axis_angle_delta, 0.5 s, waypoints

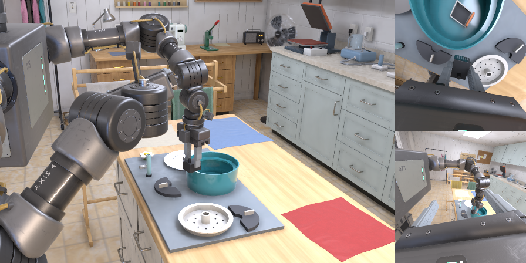R 378 -221 500, -4 100 -7, 93 6 36, 110. L 548 150 149, 0 0 -100, 52 -86 0, 35. Base. Camera 372 -1037 713, 15 92 -36, 99 -15 2

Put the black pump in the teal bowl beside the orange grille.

right position: 0.0 0.0 0.0
left position: 2.7 2.6 0.7; rotation: -0.01 0.00 -1.00 34.9; gripper: 3.0
base: 0.0 0.0 0.0
